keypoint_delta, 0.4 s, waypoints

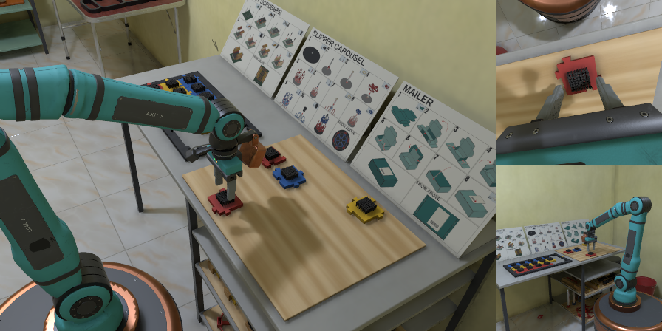R -49 827 909, 0 100 0, -52 0 86, 58. Camera 893, 1 63 77, 100 -2 0

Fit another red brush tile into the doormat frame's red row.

R500530500
